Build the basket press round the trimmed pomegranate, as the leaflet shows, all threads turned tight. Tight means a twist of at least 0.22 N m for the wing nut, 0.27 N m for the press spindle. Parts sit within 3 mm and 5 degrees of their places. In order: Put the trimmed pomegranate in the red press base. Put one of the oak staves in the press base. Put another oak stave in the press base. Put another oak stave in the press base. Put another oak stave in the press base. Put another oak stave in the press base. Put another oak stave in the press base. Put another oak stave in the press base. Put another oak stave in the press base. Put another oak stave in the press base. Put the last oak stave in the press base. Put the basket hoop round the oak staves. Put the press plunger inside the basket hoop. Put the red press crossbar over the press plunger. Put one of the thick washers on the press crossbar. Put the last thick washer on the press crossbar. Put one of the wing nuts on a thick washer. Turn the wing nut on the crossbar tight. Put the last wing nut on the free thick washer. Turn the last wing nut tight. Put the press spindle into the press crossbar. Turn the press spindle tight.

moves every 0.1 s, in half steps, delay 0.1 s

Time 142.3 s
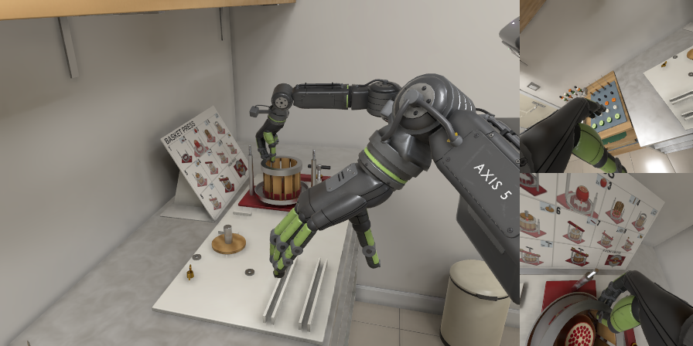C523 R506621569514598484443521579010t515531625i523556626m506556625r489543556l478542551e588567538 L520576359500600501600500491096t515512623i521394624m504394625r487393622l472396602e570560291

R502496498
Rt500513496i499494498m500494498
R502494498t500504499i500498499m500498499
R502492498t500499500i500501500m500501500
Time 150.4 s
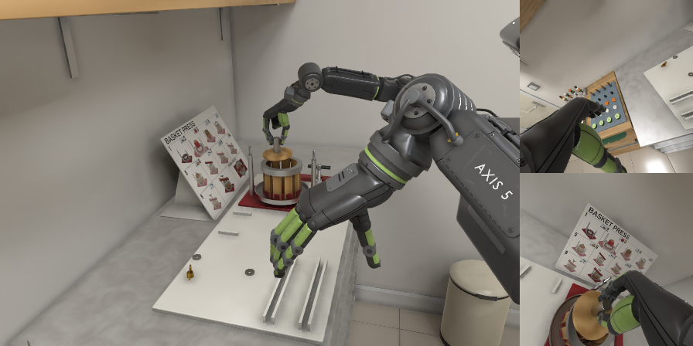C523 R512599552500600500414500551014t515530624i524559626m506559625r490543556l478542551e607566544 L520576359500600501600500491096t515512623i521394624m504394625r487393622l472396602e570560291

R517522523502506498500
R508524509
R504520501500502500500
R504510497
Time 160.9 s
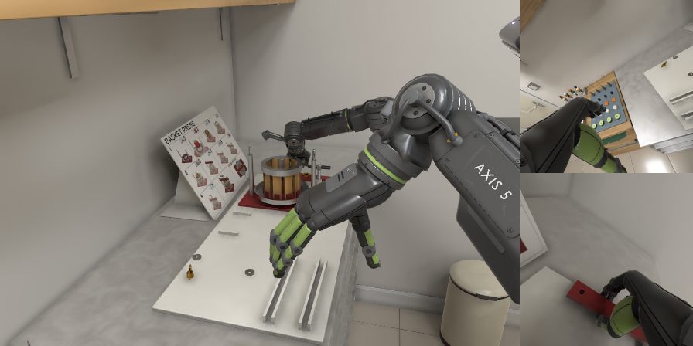C523 R528649601492600504532498595026t515525624i524566625m506566625r490542556l478542551e589579538 L520576359500600501600500491096t515512623i521394624m504394625r487393622l472396602e570560291

hold
R500496498
R502496498
R502498498t502526491i499487496m499488495
Rt500509498i500496499m500496499
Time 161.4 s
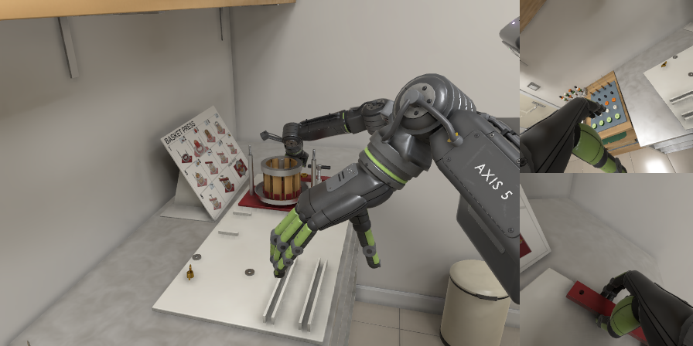C523 R526650601492600505532498595026t515525624i524566625m506566625r490543556l478542550e586580537 L520576359500600501600500491096t515512623i521394624m504394625r487393622l472396602e570560291

Rt500499500i500501500m500501500
Rt500497500i499503500m500503500
Rt500496500i499505500m500505500
Rt501491500i500511500m500512501r500498503l500499503
Rt501491500i500508500m500513501r500498506
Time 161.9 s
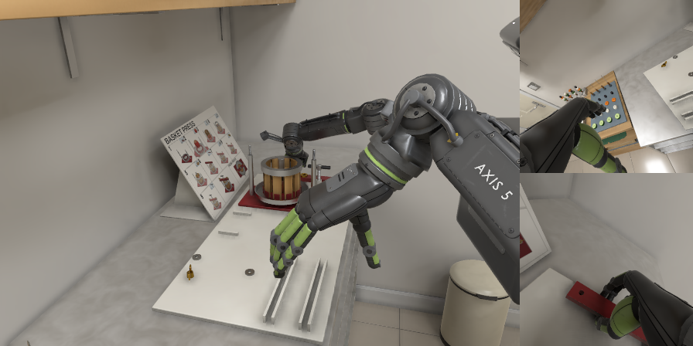C523 R526650601491600505532498595033t514522624i523569625m506569624r490543556l478542550e586580537 L520576359500600501600500491096t515512623i521394624m504394625r487393622l472396602e570560291

Rt501492500m500507501r500498506l501498506
Rm500500499r500500502l501499503
Rm500497500r500500502
R503496495t500494500i500504500m500502500r500500502l500500502
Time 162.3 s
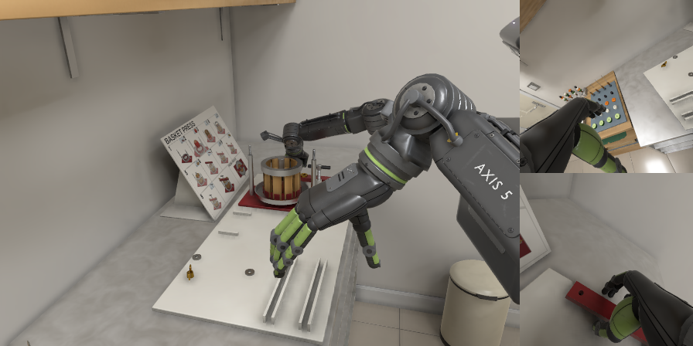C523 R526650601491600505532498595050t515514624i523577626m506579625r490541562l478540556e586580537 L520576359500600501600500491096t515512623i521394624m504394625r487393622l472396602e570560292

R515494493500500498500
R527490491499500494500t500497500r500500502
R542486485496502491500t500502500r500500502l500500502
R549486480494502489500t500503500
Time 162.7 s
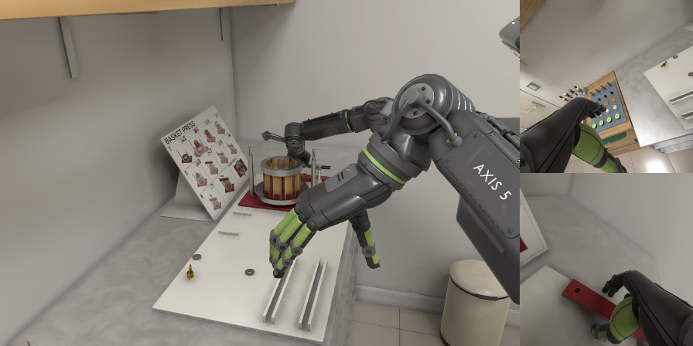C523 R529649600493600504532498595057t515509624i523581626m506581625r490541564l478539558e589579539 L520576359500600501600500491096t515512623i521394624m504394625r487393622l472396602e570560291

R546486483496502491500l501500501
R534488487496500493500
R519492492
hold
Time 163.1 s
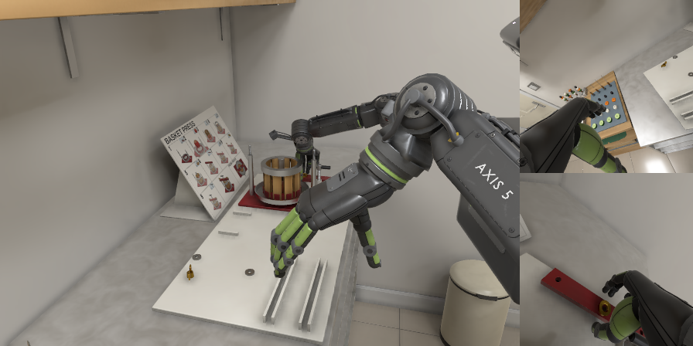C523 R538647597500600501533499594055t515511624i523581626m506581625r490541566l479539559e597577542 L520576359500600501600500491096t515512623i521394624m504394625r487393622l472396602e570560291

hold
hold
R502498498
hold
hold
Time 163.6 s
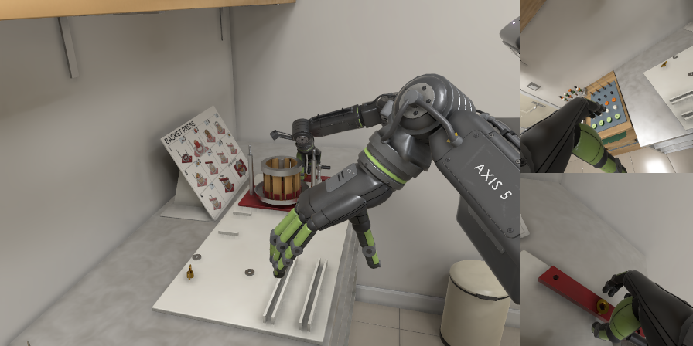C523 R539647597501600500533500594055t515511624i523581626m506581625r490541566l479539559e598577542 L520576359500600501600500491096t515512623i521394624m504394625r487393622l472396602e570560292

hold
R502498500
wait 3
R500502498
R500508500t500506500i500494500m500494500
